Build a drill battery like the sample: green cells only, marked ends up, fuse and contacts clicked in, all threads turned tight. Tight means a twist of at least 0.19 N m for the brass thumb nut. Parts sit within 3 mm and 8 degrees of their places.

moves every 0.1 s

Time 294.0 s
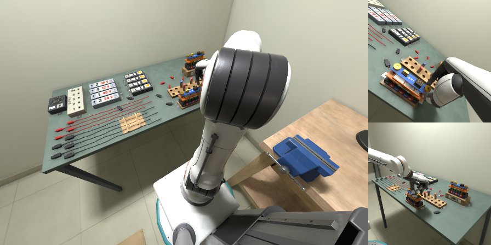C554 R526613407496600507446492584010t521544677i522590678m509562605r486557594l469555585e519525284

Rt500504500i501495500
Rt500500499i501494500
Rt500503499i500497499
Rt501509497i501492497m500500497r500501497l501501497
Rt501515496i502487495m500499495r500500496l501501496
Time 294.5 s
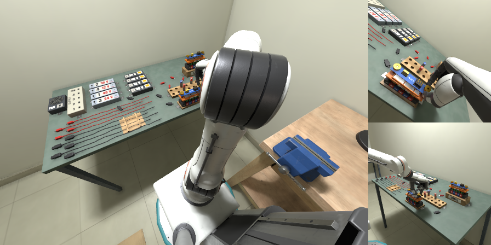C554 R526613408496600507446492584008t521545676i522587678m509562605r486557593l470556584e519525284

Rt501516496i502486496m500500495r500500496
Rm500500495r500500496l501501496
Rm500500495r500500496
Rt502514496m500500496r500501496l501501497
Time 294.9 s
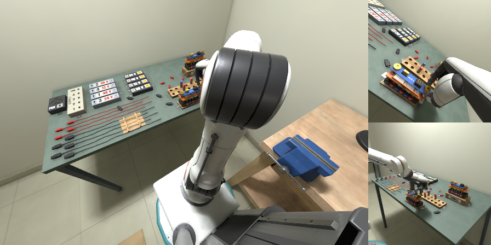C554 R526613407496600507446492584007t521547676i522586678m509562598r486557587l470557579e519525284

Rm500500496r500501496l500501497
Rm500500496r500501496l500501497
hold
Rm500500496r499501497l500501497
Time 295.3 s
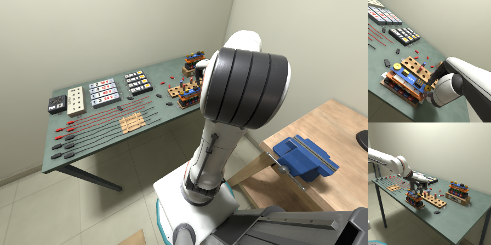C554 R526613407496600507446492584007t521546676i522586678m509562594r486558583l470558575e519525284

hold
Rm500501497r499502498
hold
hold
Rm500501499r500502499l500500499
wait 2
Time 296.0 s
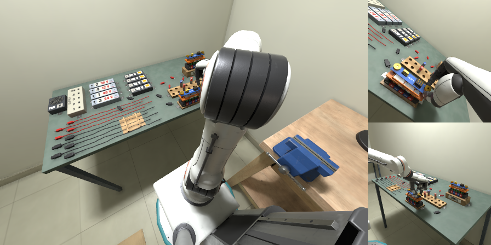C554 R526613407496600507446492584008t521546676i522586678m509564589r486561579l469559572e519525284

Rt501508498i501492498m500499502r500499502l500500502
Rt500496500i500504500m500499504r500498503l501499503
Rt498495500i502505500m500499504r500498504l501499503
Rt492498500i507502500m500500504r500499503l501499503
Rt486503500i513497500m500500503r500500503
